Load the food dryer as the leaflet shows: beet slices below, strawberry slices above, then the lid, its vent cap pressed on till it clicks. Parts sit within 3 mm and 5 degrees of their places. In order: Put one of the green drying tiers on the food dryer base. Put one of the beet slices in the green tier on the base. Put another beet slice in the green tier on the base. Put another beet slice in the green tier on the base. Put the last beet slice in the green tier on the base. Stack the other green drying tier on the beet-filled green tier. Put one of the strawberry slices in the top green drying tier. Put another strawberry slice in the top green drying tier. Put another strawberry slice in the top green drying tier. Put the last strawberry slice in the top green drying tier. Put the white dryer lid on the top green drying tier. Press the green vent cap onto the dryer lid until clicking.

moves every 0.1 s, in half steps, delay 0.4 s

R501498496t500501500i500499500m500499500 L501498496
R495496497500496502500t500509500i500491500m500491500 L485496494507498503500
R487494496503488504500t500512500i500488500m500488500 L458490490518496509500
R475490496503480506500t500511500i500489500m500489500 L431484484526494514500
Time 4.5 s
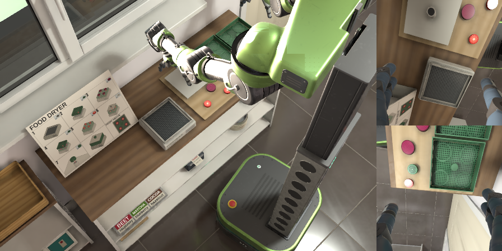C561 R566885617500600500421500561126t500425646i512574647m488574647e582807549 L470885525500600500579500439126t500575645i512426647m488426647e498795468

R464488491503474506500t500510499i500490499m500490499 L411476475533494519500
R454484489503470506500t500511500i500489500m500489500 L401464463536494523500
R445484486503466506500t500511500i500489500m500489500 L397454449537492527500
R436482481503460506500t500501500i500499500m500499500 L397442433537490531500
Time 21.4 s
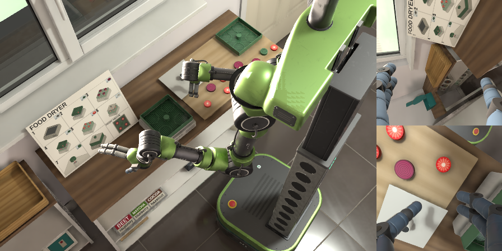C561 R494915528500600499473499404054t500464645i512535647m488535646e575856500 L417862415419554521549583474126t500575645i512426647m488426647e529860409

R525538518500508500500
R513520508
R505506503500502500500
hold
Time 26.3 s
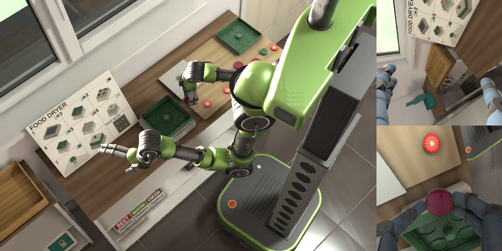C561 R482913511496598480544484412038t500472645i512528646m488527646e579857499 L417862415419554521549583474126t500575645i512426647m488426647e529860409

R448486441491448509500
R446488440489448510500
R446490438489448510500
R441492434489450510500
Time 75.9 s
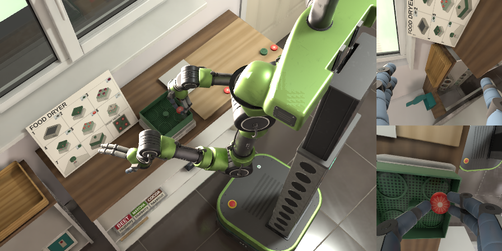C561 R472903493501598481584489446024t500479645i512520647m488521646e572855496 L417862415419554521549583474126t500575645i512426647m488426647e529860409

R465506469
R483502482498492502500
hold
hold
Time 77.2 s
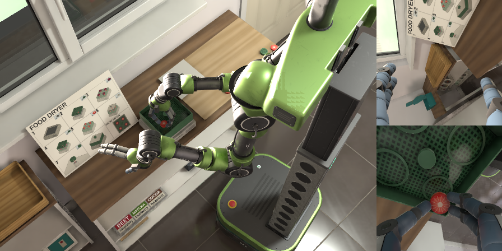C561 R456907479505597476597490477024t500479645i512520647m488520646e557848494 L417862415419554521549583474126t500575645i512426647m488426647e529860409

R502506500t500503499i500497499
R502500502t500501500i500499500m500499500
R502498502t500499500i500501500m500501500
Rt500498500i500502500m500502500
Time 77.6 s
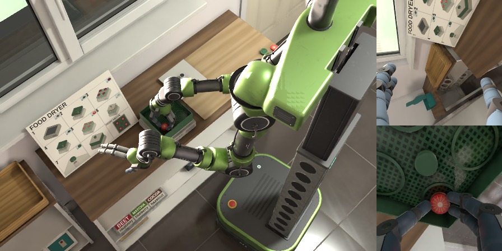C561 R456913479505597476597490477024t500479645i512520647m488520646e556848494 L417862415419554521549583474126t500575645i512426647m488426647e529860409

Rt500497500i500504500m500504500
Rt500496500i500504500m500504500
Rt500496500
R502498500t500496500
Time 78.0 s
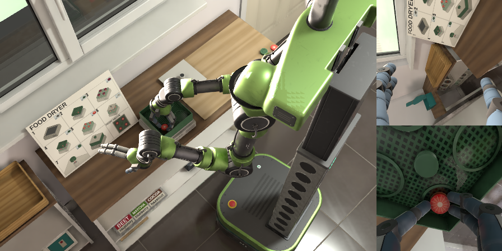C561 R456914479504597476597490477026t500478645i512521647m488521647e556848494 L417862415419554521549583474126t500575645i512426647m488426647e529860409

Rm500502500
R502496500t500496501
R504480501t500496501
R511464506500502500500t500494501i500505500m500506500
R532444521502512500500t500496500m500505500
R557438542504524497500
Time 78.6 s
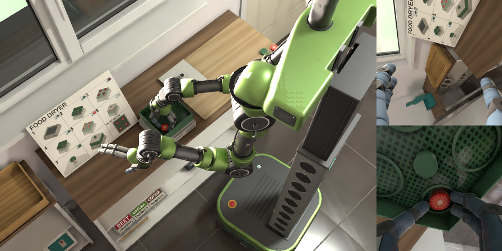C561 R456914479505597476597490477032t500476644i512525647m488524646e556848494 L417862415419554521549583474126t500575645i512426647m488426647e529860409

R582444562506536497500m500501500
R601460575507544495500
R608480582507548495500
R608494582509550495500
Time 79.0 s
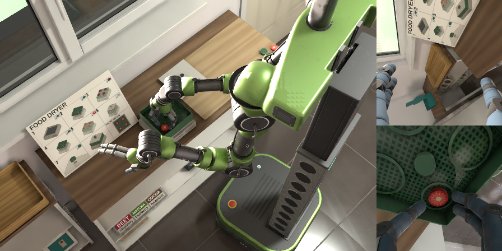C561 R457910480504597476596490475042t500470645i512529647m488529647e558849494 L417862415419554521549583474126t500575645i512426647m488426647e529860409

R605504579509550495500
R601510575509552495500
R596514574509552495500
R594518572509552495500
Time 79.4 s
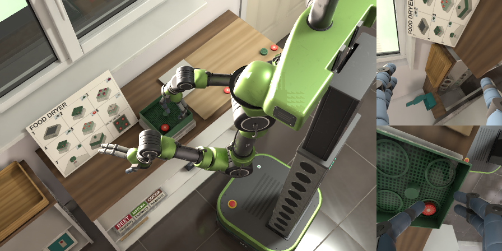C561 R470903490501598479589490456044t500469645i512530647m488530647e571855496 L417862415419554521549583474126t500575645i512426647m488426647e529860409

R592522571509552493500
R592526569509552493500
R592530569509552495500
R591532567511552494500
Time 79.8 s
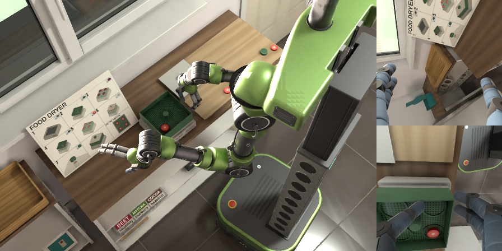C561 R485904502498599483574490433044t500469645i512530647m488530647e585858497 L417862415419554521549583474126t500575645i512426647m488426647e529860409

R592536569511550494500
R592540569509550495500
R594548572509550495500
R596556574509552495500
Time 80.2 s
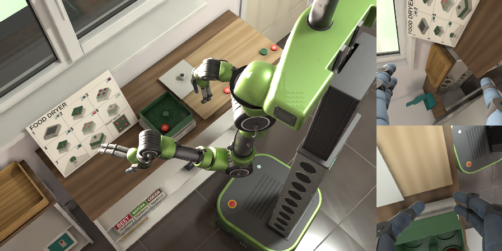C561 R499907513497599488552491415044t500469645i512530647m488530647e595860498 L417862415419554521549583474126t500575645i512426647m488426647e529860409

R594566570509548495500
R589572565509544495500
R571570552508534497500
R550560537506526497500
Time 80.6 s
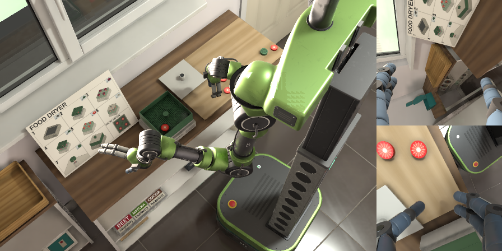C561 R512914524497600494527495404044t500469645i512530647m488530647e604860497 L417862415419554521549583474126t500575645i512426647m488426647e529860409

R529540520
hold
hold
hold
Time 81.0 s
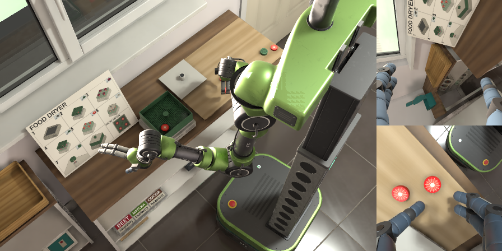C561 R526924535499600499502499400044t500469645i512530647m488530647e610860495 L417862415419554521549583474126t500575645i512426647m488426647e529860409

hold
hold
hold
hold
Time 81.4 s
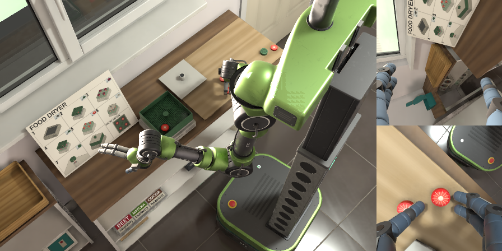C561 R529929538500600500496500400044t500469645i512530647m488530647e610860494 L417862415419554521549583474126t500575645i512426647m488426647e529860409

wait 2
R500512498
R500524498
R500532498
R502530498t500503501i500495500m500496500
R502522498t500511501i500488500m500488500
Rt500511500
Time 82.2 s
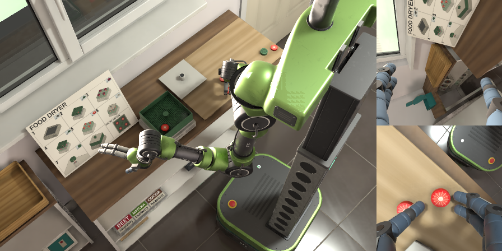C561 R529930538500600500496500400044t500469645i512530647m488530647e610860494 L417862415419554521549583474126t500575645i512426647m488426647e529860409

Rt500504499i500497499m500497499
R502504500t500506498i500495498m500496499
hold
R502500500
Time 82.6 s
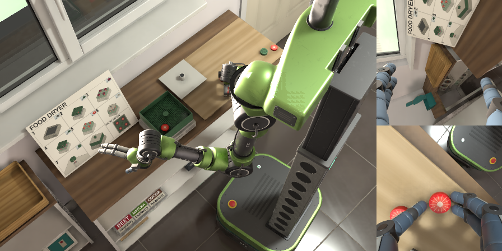C561 R529934537500600500496500400032t500475646i512524647m488524647e609860495 L417862415419554521549583474126t500575645i512426647m488426647e529860409

R502486500
R500470498
R487448492
R471432484500500502500
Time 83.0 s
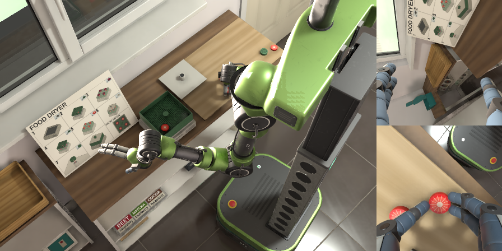C561 R529935537500600500496500400028t500477645i512522646m488521646e609860495 L417862415419554521549583474126t500575645i512426647m488426647e529860409

R445422472499500504500
R421418462499500506500
R400422453497502507500
R386430445497502509500
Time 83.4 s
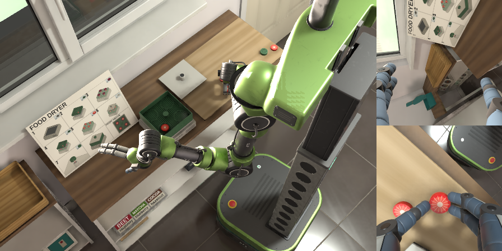C561 R528930537500600500496500400026t500478645i512521646m488521646e609860495 L417862415419554521549583474126t500575645i512426647m488426647e529860409

R378436442497502509500
R373444439498502510500i500496500m500496499
R371450437498502510500
R369454435498500510500
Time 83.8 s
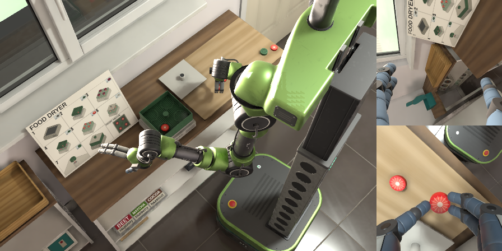C561 R516918531497600500496500400026t500478645i512521646m488521646e603860497 L417862415419554521549583474126t500575645i512426647m488426647e529860409

R369460435498500510500
R367464436498500510500
R367470436498502510500
R365472436498502510500t500505499i500495499m500496499
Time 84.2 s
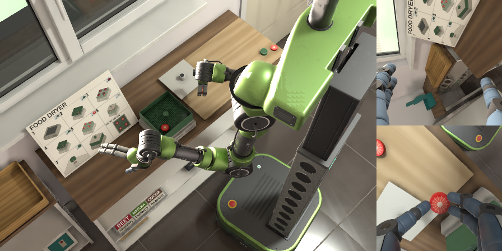C561 R496910522492600499495498400025t500478645i512521647m488520646e588859498 L417862415419554521549583474126t500575645i512426647m488426647e529860409

R364478434498502510500
R365484436498502510500
R371492437498500510500
R380500442497500509500
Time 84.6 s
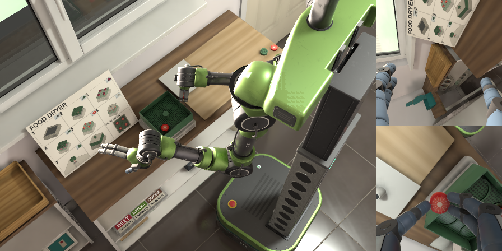C561 R475905511487599498494497400025t500478645i512520647m488520646e570854497 L417862415419554521549583474126t500575645i512426647m488426647e529860409

R404510452
R428516465499500504500
R458514478
hold
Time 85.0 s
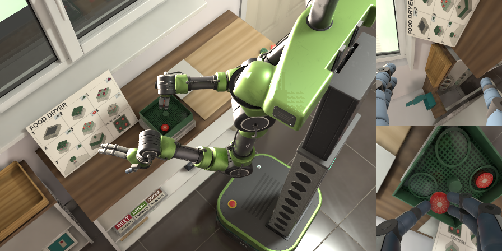C561 R454903501482598497494496400024t500479645i512520647m488520646e551845493 L417862415419554521549583474126t500575645i512426647m488426647e529860409

hold
hold
hold
hold
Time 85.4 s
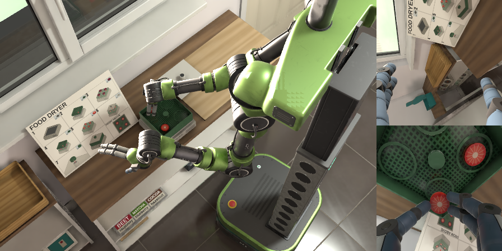C561 R442905496480598496494495400024t500479645i512520647m488520646e537834490 L417862415419554521549583474126t500575645i512426647m488426647e529860409

hold
hold
R504496501
hold
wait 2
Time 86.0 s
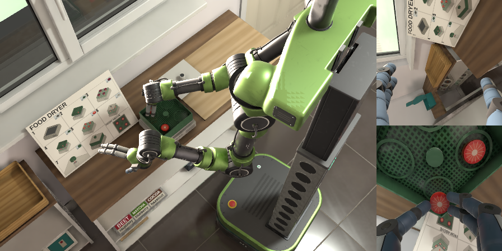C561 R441905495480598496494495400024t500479645i512520647m488520646e536833489 L417862415419554521549583474126t500575645i512426647m488426647e529860409

hold
R502512502
R502526500
R504540499
R504544499
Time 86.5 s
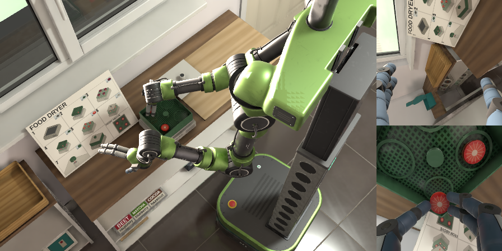C561 R442905495480598496494495400024t500479645i512520647m488520646e536833489 L417862415419554521549583474126t500575645i512426647m488426647e529860409

R504538499
R504528499
R502514500498500502500
Rt500503499i500497499m500497499
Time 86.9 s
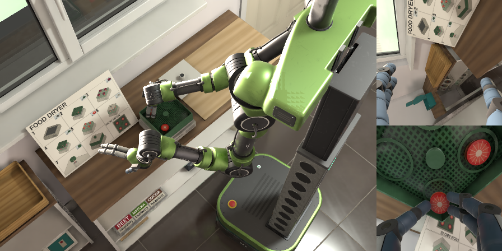C561 R442909495480598496494495400024t500479645i512520647m488520646e535832489 L417862415419554521549583474126t500575645i512426647m488426647e529860409

Rt500501500i500499500m500499500
Rt500499500i500501500m500501500
R504496501t500498500i500502500m500502500
Rt500497500i500504500m500504500
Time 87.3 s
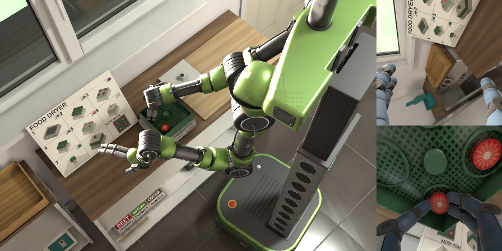C561 R442914495480598496494495400024t500479645i512520647m488520646e533830489 L417862415419554521549583474126t500575645i512426647m488426647e529860409

Rt500496500i500505500m500505500
Rt500496500i500505500
Rt500496500m500503500
Rt500497500
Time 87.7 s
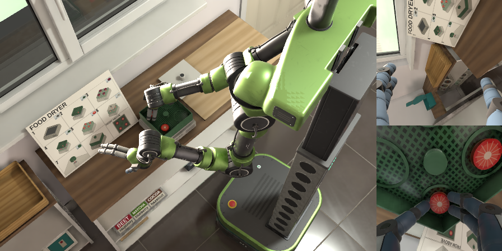C561 R442914495479598496494494400028t500477645i512521647m488521646e534830489 L417862415419554521549583474126t500575645i512426647m488426647e529860409

R502496500t500499500
R504480501
R511462506t500497500i500503499m500504500
R534444523502500498500
R563438541501500496500i500503500
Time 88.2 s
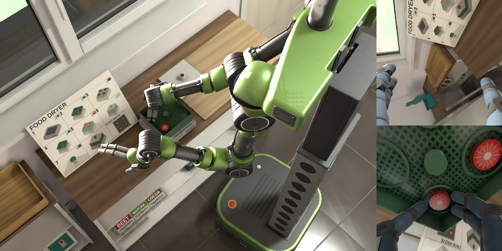C561 R442914495479598496494494400037t500472645i512527647m488526647e534831489 L417862415419554521549583474126t500575645i512426647m488426647e529860409

R590446561501500494500
R613460576501500494500
R624480584501500492500
R631494589503498491500
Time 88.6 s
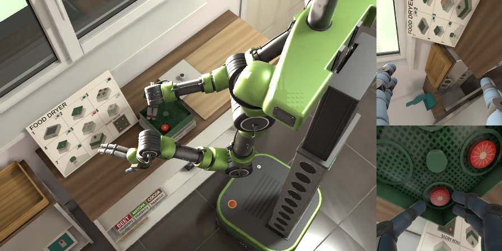C561 R443910496479598496494495400042t500470645i512529646m488529647e537834490 L417862415419554521549583474126t500575645i512426647m488426647e529860409

R631506589503498491500
R631514589502498490500
R629520587502498490500
R629526587502500490500
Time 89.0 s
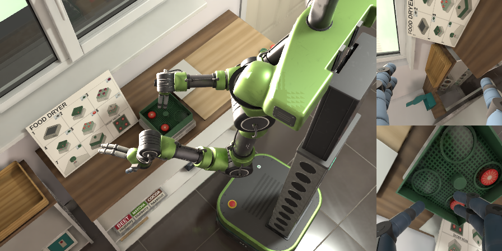C561 R457903507482598496494495400044t500469645i512530647m488530647e553846495 L417862415419554521549583474126t500575645i512426647m488426647e529860409

R627530588502500490500
R627536588502500490500
R625542586502498490500
R624546584502498490500
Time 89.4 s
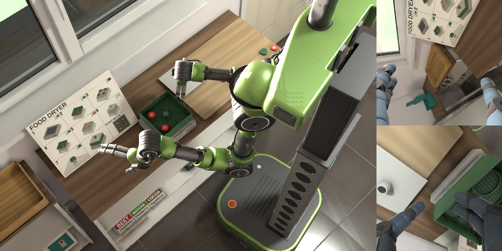C561 R477904521487599497495497400044t500469645i512530647m488530647e569854499 L417862415419554521549583474126t500575645i512426647m488426647e529860409

R622552582503498491500
R620560581503500491500
R611568574503500493500
R599572566503500493500
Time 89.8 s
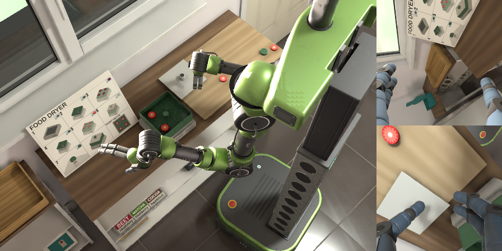C561 R496910535493600498495498400044t500469645i512530647m488530647e584858501 L417862415419554521549583474126t500575645i512426647m488426647e529860409

R579568551
R556558536503500495500
R534540521
hold
